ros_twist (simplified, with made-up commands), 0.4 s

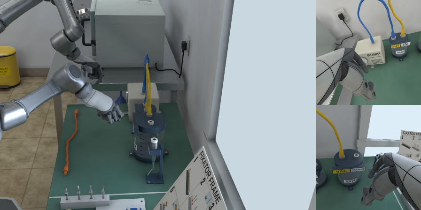R 726 -45 197, 12 37 -92, 94 -35 -2, 14, tips 16 29 122, 18 72 123, 7 47 80, -11 44 71. L 579 250 184, 10 -17 -98, -80 -60 2, 14, tips 16 -29 122, 17 -73 124, 7 -47 80, -11 -44 71. Base. Camera 990 -1242 919, -7 88 -48, 99 10 4

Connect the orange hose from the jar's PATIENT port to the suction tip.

right_twist: {linear: {x: -0.120, y: -0.066, z: -0.036}, angular: {x: -0.60, y: 0.14, z: 0.34}}
right_gripper: {position: 0.015}
right_thumb: {thumb_x: 0.000, thumb_y: 0.000, thumb_z: 0.000}
right_index: {index_x: 0.000, index_y: 0.000, index_z: 0.000}
right_middle: {middle_x: 0.000, middle_y: 0.000, middle_z: 0.000}
right_ring: {ring_x: 0.000, ring_y: 0.000, ring_z: 0.000}
left_twist: {linear: {x: -0.076, y: 0.034, z: -0.054}, angular: {x: 0.42, y: 0.26, z: -0.27}}
left_gripper: {position: 0.015}
left_thumb: {thumb_x: 0.000, thumb_y: 0.000, thumb_z: 0.000}
left_index: {index_x: 0.000, index_y: 0.000, index_z: 0.000}
left_middle: {middle_x: 0.000, middle_y: 0.000, middle_z: 0.000}
left_ring: {ring_x: 0.000, ring_y: 0.000, ring_z: 0.000}
cmd_vel: {linear: {x: 0.000, y: 0.000}, angular: {z: 0.000}}
